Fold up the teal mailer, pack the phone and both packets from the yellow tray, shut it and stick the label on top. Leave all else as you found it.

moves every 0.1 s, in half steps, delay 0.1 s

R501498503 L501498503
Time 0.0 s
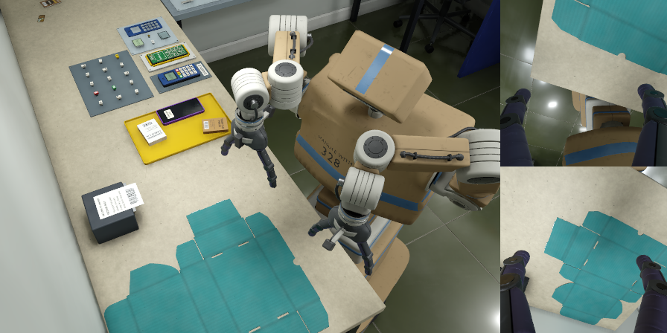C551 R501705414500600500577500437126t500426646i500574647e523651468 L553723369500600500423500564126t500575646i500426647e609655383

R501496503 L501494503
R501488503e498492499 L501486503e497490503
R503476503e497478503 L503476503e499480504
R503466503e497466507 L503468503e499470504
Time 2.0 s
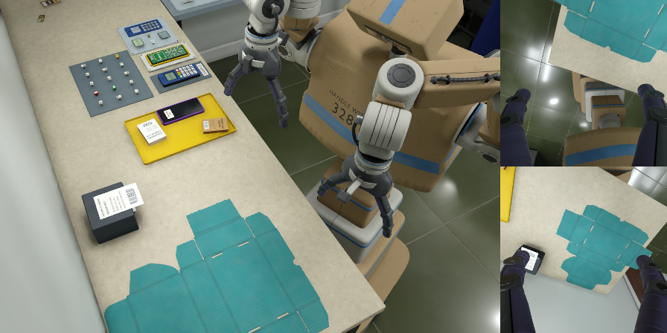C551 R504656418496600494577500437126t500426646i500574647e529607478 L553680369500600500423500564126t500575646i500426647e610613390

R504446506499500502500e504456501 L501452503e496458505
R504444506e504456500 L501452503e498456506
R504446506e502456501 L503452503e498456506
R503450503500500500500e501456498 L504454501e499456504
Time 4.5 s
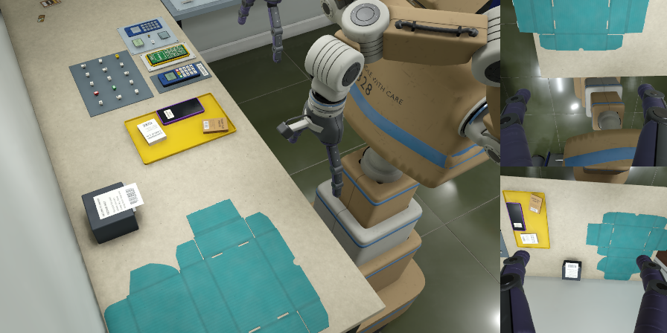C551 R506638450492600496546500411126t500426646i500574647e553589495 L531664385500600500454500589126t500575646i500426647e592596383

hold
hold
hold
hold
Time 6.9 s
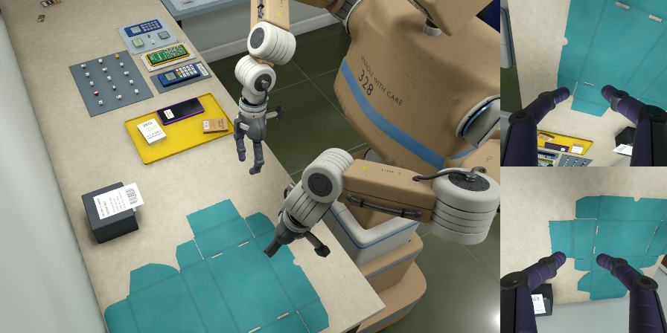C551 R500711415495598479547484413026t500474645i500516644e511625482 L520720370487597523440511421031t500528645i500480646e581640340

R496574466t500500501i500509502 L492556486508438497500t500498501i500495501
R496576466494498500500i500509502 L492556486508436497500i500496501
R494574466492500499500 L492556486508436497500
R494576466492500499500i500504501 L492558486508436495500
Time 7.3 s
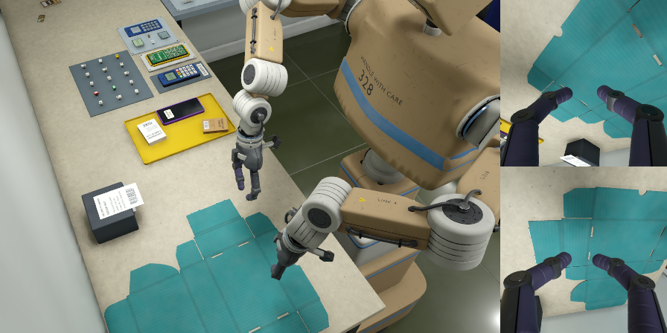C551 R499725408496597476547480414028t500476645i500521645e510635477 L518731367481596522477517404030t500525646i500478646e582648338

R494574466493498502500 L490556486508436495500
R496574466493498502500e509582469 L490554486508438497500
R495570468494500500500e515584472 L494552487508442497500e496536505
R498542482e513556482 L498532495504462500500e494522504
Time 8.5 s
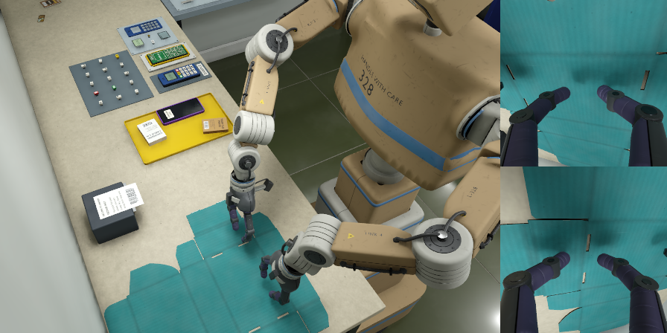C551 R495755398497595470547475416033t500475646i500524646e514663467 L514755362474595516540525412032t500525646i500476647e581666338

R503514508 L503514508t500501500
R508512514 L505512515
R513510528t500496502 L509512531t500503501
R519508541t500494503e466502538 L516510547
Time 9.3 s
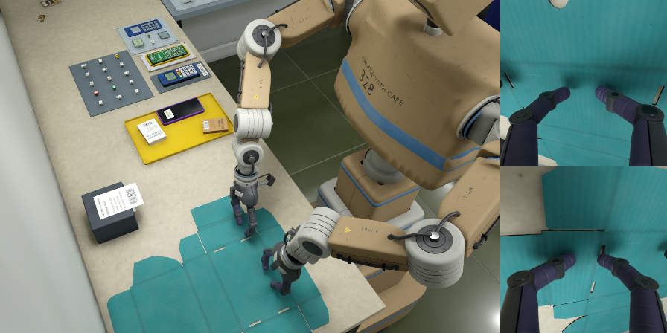C551 R499757408496595469548475416025t500483644i500524646e505661478 L516756372473595514539525411029t500522644i500476647e580668340

R512506552t500483504 L514510552t500507503
R511506556t500482505 L513510556t500508503
R507508556t500482505 L511510556
R505510555t500482504 L509512555t500507503
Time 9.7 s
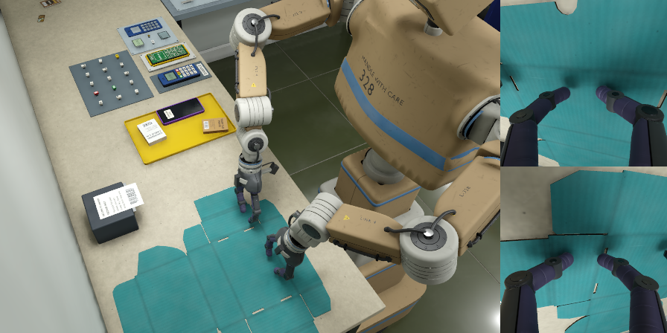C551 R501756417496595469547475416029t500479645i500524646e500660487 L518756382473595514540524411032t500524645i500476647e577669343

R504510557t500482504 L507512556
R501512558t500482504e484498541 L506514558t500506503e480510524
R500512558t500482504e486500537 L504514557
R500512558t500481504e487498540 L503514555
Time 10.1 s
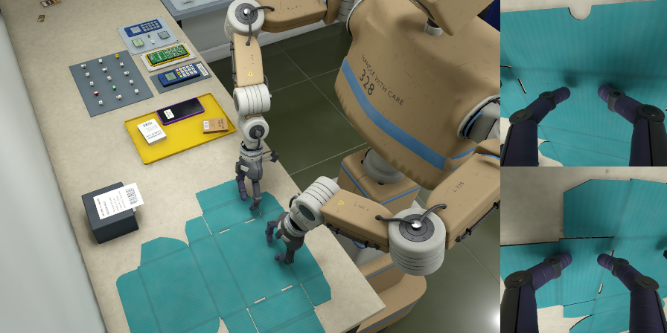C551 R501756427496595469548475416030t500478645i500524646e496658495 L519756391473595514540524411033t500525646i500476647e572669348

R500512558t500481503e487504546 L502514556
R498510555e489502541 L503514555t500505502
R500510539t500480503e493508529 L505516538
Re497510514
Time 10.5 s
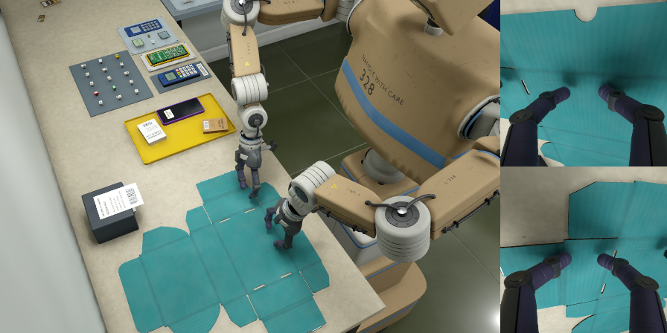C551 R500756436496595469548475416031t500477645i500524646e494657502 L518756401473595513540524411033t500526646i500476647e569669353

R502512511 Lt500504502
hold
R503512514 L507514511
R509512527t500482503 L512514524
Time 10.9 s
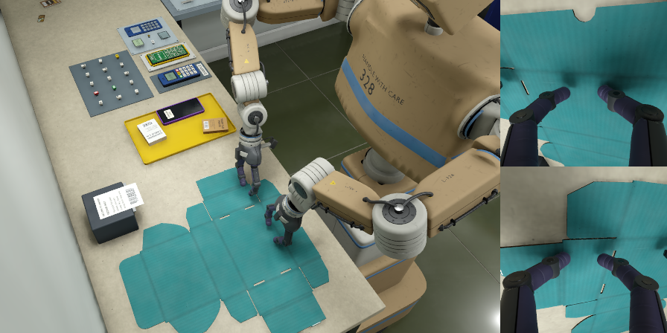C551 R501756437496595469548475416032t500476645i500524646e494657503 L518756401473595514540524411032t500525646i500476647e569669353

R514512542 L517514541
R515512551 L518514549
R512512554t500483503 L515514551
R505512553 L509514550t500505501
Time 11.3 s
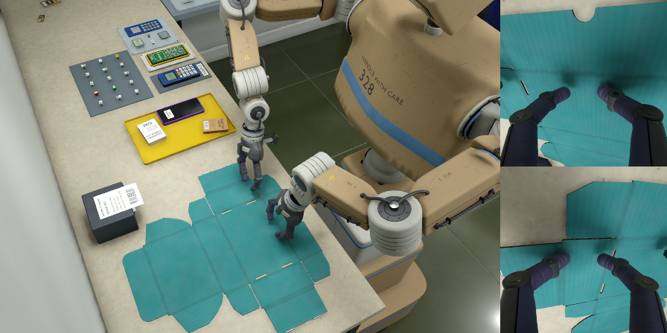C551 R502756443496595469548475416033t500475645i500524646e493657509 L520756408473595514539524411032t500525646i500476647e566670357

R499512553t500484503e495500541 L502514550
R497512554e496500544 L498514551
R496508550e498512551 L497506548
R495490536e501510543 L493478529
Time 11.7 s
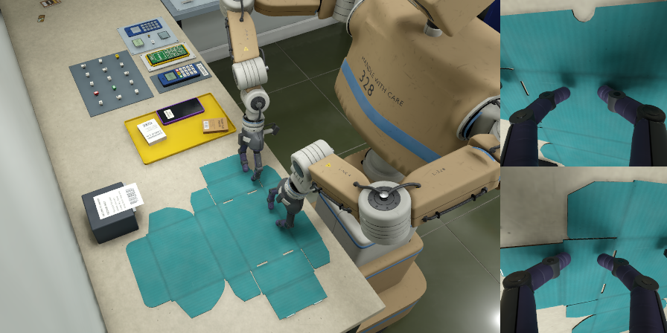C551 R502756452496595469548475416032t500476645i500524646e493657518 L520756417473595514540524411033t500525645i500476647e563671365

R493468519 L487446499t500505502
R479452494497502497500t500490501 L481442450510496502500t500499500
R462444475494506493500t500506499 L477460408516492502500t500496499
R447462465491510490500t500513498 L475482386519490501500
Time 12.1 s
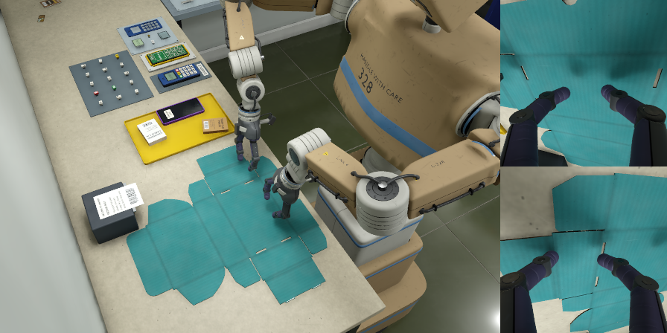C551 R499751455497595469547474416047t500461648i500524646e493654522 L516748415473595516541526413037t500529647i500476647e564667361

R435482463488514487500t500512498 L475492379519488501500
R428494464487516484500 L474496381518488503500
R428496464487514484500 L476496384518488503500
R429494462484514485500t500501500 L476496382519488501500
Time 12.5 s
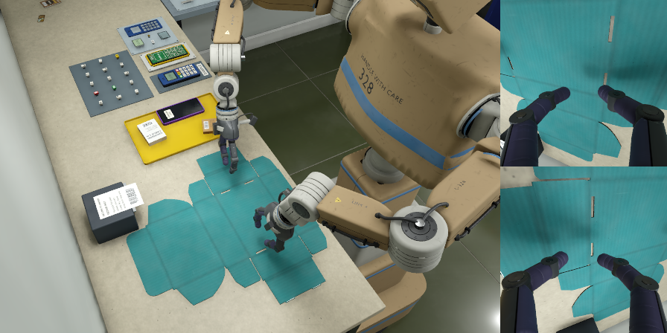C551 R483746446504592460534462414034t500474646i500524646e493656521 L510746387470591528548540422033t500526646i500476647e578667342

R429496462486516486500 L477496380519488501500
R426496463486516486500 L475496379518488503500
R430496465486514486500 L476498388518488503500
R457498479490510492500 L487496433510492502500
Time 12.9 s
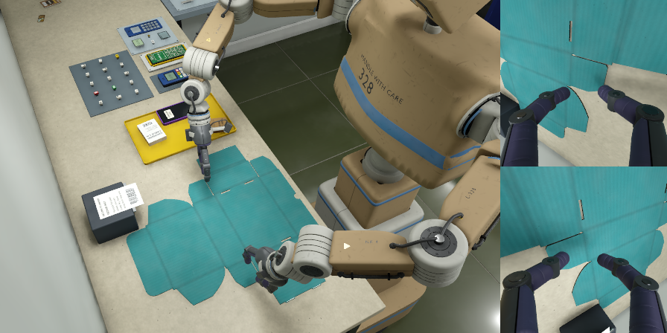C551 R468745438510586451520450416033t500475646i500524646e493661512 L504745362467586538554551433033t500526646i500476647e580667340

L496494477
L504496500
L505498504
hold
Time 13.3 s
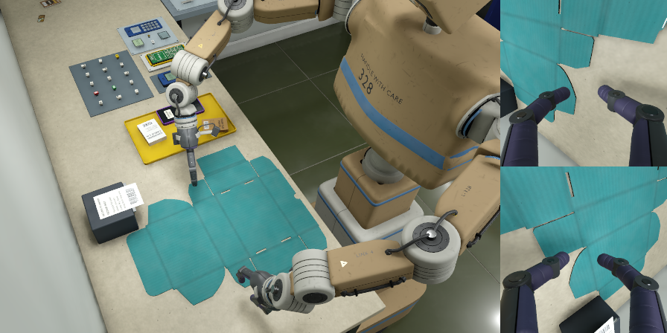C551 R464745436510585448516447417033t500475646i500524646e493662511 L502745356465585540555553436033t500526646i500476647e579667341

hold
R503496503 L505498504
L506496507
L507496505
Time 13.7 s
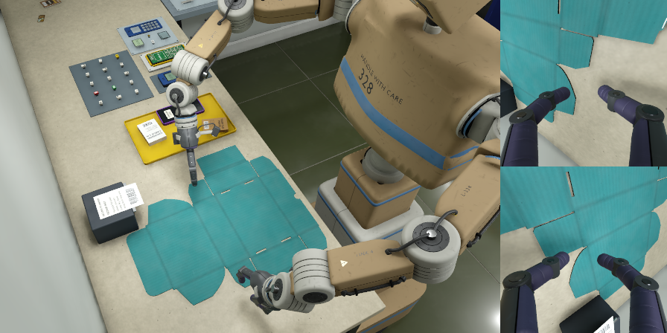C551 R464745436510585448516447417033t500475646i500524646e493662512 L502745356465585540555553436033t500526646i500476647e579667340

hold
hold
R502516524500496500500 L508514535500496500500
R498534544500494500500 L510530564500494500500
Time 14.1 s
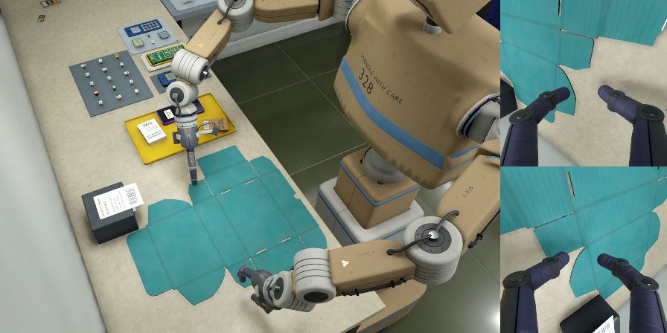C551 R464745436510585448516447417033t500475646i500524646e493662512 L503745356465585540555553436033t500526646i500476647e579667340

R498538540500496500500 L508534559500494500500
R500530522500498500500 L504530534e497520507
R504524506e501512487 L503524514e495514509
R504520501 L505522504e492514510
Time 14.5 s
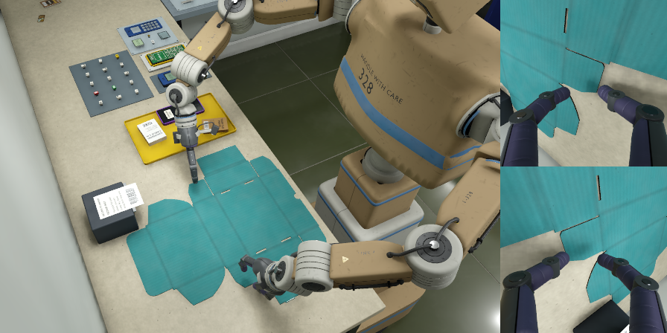C551 R463753443512585448518447417033t500475646i500524646e493666514 L504753367464585538558552438033t500526646i500476647e581674340

L504510501e495508509
R504502501 L504504501e497502507
hold
hold
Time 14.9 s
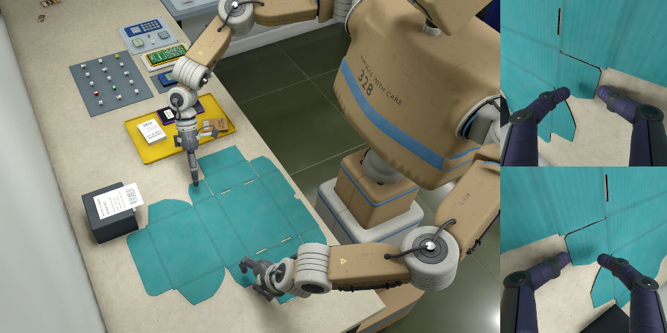C551 R463755443512585448519447417032t500476646i500524646e493667513 L504755367464585538558553438032t500524646i500476647e581674340

R502502501 L501502503
R502504501 L501504503
hold
Rt500497501 Lt500503501
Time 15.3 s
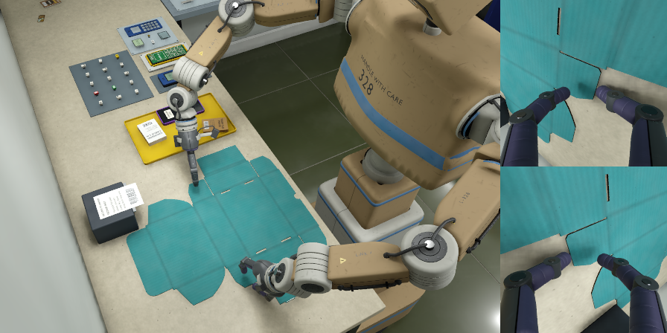C551 R463755443512585448518447417031t500477645i500524646e493667513 L504755367464585538558552438031t500523645i500476647e581674341

Rt500496501 Lt500504501
hold
R505500498t500495502 Lt500505502
R507498492 L499498508
R509496486t500494502 L494496515t500506502
R513498483 L493498519
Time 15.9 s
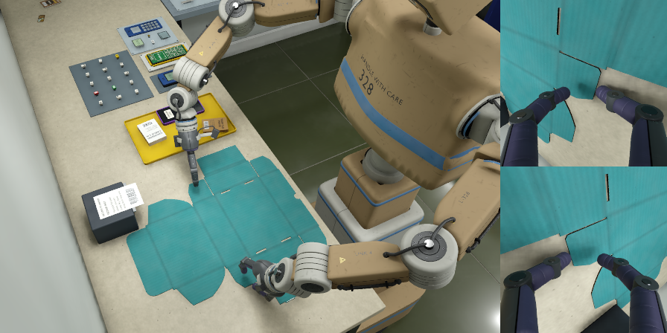C551 R463755443511585448518447417032t500476646i500524646e493667513 L503755367464585538558552438031t500524646i500476647e580674341

R512498485 L495500518
R511500489 L498500512
R510500491 L500500511
R509494493t500500501 L500494511
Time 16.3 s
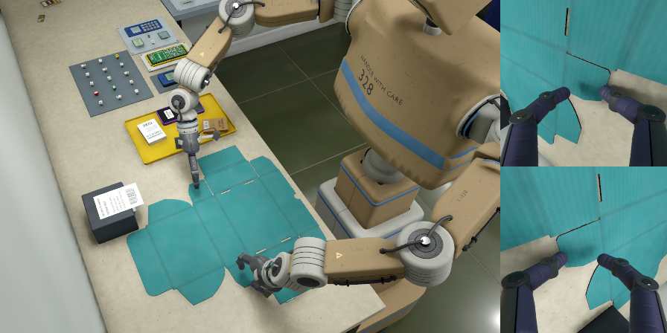C551 R464754440511585449519448417036t500472646i500524646e494666511 L502755369464585538558552437035t500528646i500476647e579674342

R511488493 L500488511t500500501
R510480495t500503500 L501480509t500498500
R509472493t500505499 L501472509t500495499
R509466488t500507498 L499466513t500493499
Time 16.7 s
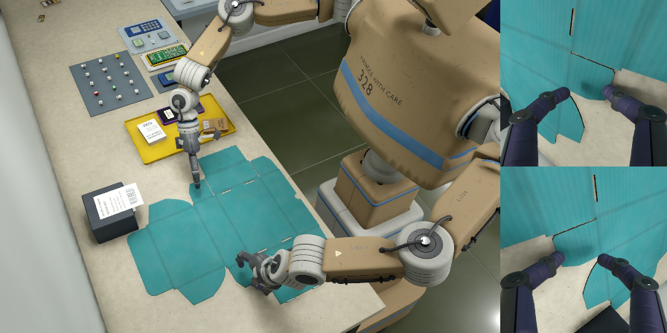C551 R465752440511585449518448417039t500468648i500524646e493664513 L502752370465586538558552437039t500532648i500476647e579672341

R512464485t500508498 L495464518t500492498
R516462480496498499500t500510498 L491462524505500504500t500490498
R519460473492498499500t500511498 L488460532508500507500t500489498
R523466468479500494500t500512498 L487466536516500515500t500487497
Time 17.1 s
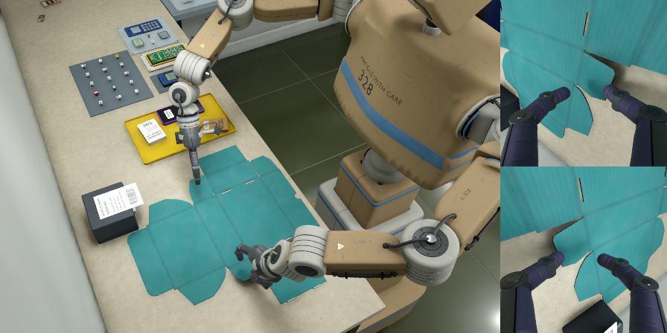C551 R466746438511585449519448417039t500469647i500524646e493661513 L501746372464585538558552438040t500533647i500476647e579670341

R524474464467500492500t500512498 L485474539526502523500t500486497
R524486464459498489500t500509499 L483486540531502527500t500489498
R518494468459500491500 L485494533530500528500t500498501
R519498473462500492500t500496502 L489498530529500526500t500503502
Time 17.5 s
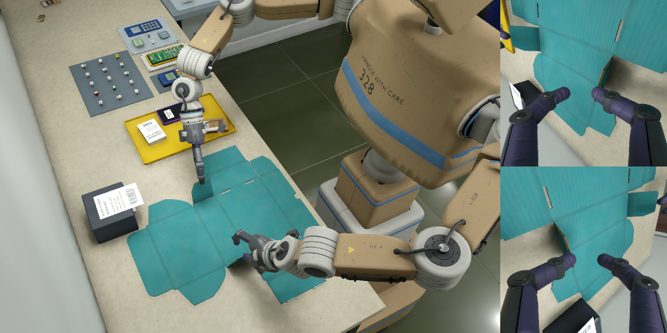C551 R470740431516571432516430431024t500484643i500524646e493667521 L497740380453572551549570447024t500517643i500476647e585676337

R522502476472500494500t500494502 L492500527522500521500t500506502
R521510474490500498500t500492502 L491508531507500509500t500507501
R524520466507500503500t500490503 L485516535495500496500t500505501
R524528460522500504500t500486504 L479522539483500483500
